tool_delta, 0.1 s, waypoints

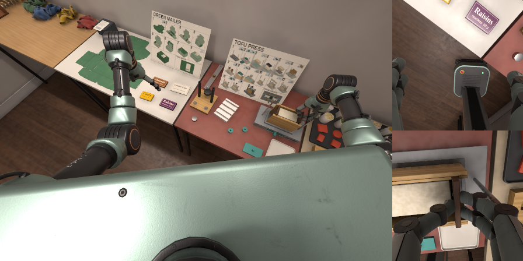R 552 678 369, 6 100 -5, 88 -7 -47, 1, tips 0 -10 145, 12 8 146, -12 8 147. L -254 566 451, 0 100 0, 99 0 11, 126, tips 0 75 145, 12 -74 147, -12 -74 147. Base. Camera 832, 0 92 39, 100 0 0

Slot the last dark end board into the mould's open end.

R499498514501500499499t500529482i500474485m500473484 L500500500500500500500 B500500500
